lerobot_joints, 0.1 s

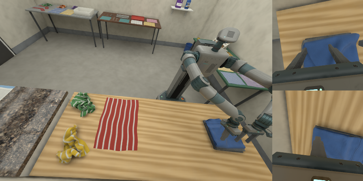R joints 96 9 -110 71 -95 57 -25, 794 19 919, 37 13 -92, -93 1 -37, 0. L joints 99 27 -114 78 86 -60 53, 796 194 917, 33 0 -94, -1 -100 0, 88. Torso joints 697. Base. Camera 1051 -793 1752, -63 5 -77, -5 99 11
{"right_j1.pos": 96.1, "right_j2.pos": 9.3, "right_j3.pos": -110.0, "right_j4.pos": 70.7, "right_j5.pos": -94.9, "right_j6.pos": 56.9, "right_j7.pos": -25.0, "right_grip.pos": 0, "left_j1.pos": 99.0, "left_j2.pos": 27.3, "left_j3.pos": -114.1, "left_j4.pos": 78.2, "left_j5.pos": 86.0, "left_j6.pos": -59.6, "left_j7.pos": 53.3, "left_grip.pos": 69, "t1.pos": 696.9, "forward.pos": 0.0, "left.pos": 0.0, "turn_left.pos": 0.0}

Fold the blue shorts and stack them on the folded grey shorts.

{"right_j1.pos": 92.2, "right_j2.pos": 6.7, "right_j3.pos": -110.2, "right_j4.pos": 63.1, "right_j5.pos": -95.1, "right_j6.pos": 54.5, "right_j7.pos": -29.2, "right_grip.pos": 0, "left_j1.pos": 95.5, "left_j2.pos": 24.6, "left_j3.pos": -114.8, "left_j4.pos": 71.4, "left_j5.pos": 86.1, "left_j6.pos": -56.5, "left_j7.pos": 50.3, "left_grip.pos": 69, "t1.pos": 696.4, "forward.pos": 0.0, "left.pos": 0.1, "turn_left.pos": 0.0}
